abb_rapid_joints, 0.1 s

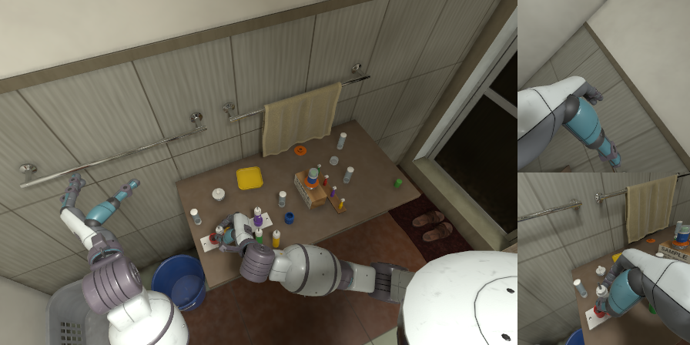R joints 41 7 -57 112 -24 -86 112, 622 179 154, 46 52 -72, 75 -66 0, 9, tips 21 36 153, 24 76 154, 9 54 80. L joints 35 20 23 132 24 -68 88, 681 406 524, 85 -52 -10, -52 -86 4, 119, tips 21 13 152, 30 -130 154, 6 -130 154. Torso joints 505. Base. Camera 176 224 1106, 53 -23 -82, -42 -91 -2
T_ROB_R: MoveAbsJ [40.5,6.7,-56.9,111.8,-24.0,-86.4,111.7], vmax, fine, tool0;
T_ROB_R: g_MoveTo 9.1;
T_ROB_R: Set_thumb [21.0,36.0,153.0];
T_ROB_R: Set_index [23.6,76.5,154.5];
T_ROB_R: Set_middle [9.1,54.5,79.7];
T_ROB_L: MoveAbsJ [34.9,19.6,22.8,132.5,24.3,-68.3,88.4], vmax, fine, tool0;
T_ROB_L: g_MoveTo 119.0;
T_ROB_L: Set_thumb [21.4,13.5,151.9];
T_ROB_L: Set_index [29.9,-129.6,153.6];
T_ROB_L: Set_middle [5.8,-130.1,154.5];
Set_torso [505.4];
Set_base [0.0,0.0,0.0];

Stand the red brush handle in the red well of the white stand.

T_ROB_R: MoveAbsJ [43.5,6.5,-55.9,109.2,-18.8,-82.4,109.2], vmax, fine, tool0;
T_ROB_R: g_MoveTo 0.0;
T_ROB_R: Set_thumb [22.3,49.8,149.6];
T_ROB_R: Set_index [25.4,63.9,150.4];
T_ROB_R: Set_middle [9.1,55.4,78.7];
T_ROB_L: MoveAbsJ [34.9,19.6,22.9,132.5,24.3,-68.3,88.4], vmax, fine, tool0;
